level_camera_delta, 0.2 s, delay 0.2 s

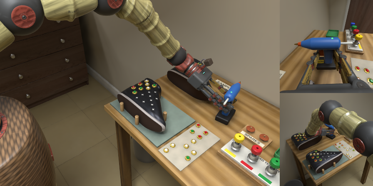R 347 613 700, 72 46 -52, -59 0 -81, 47. Camera 694, 0 63 78, 100 0 0

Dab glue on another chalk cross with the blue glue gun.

R493473500496499504496
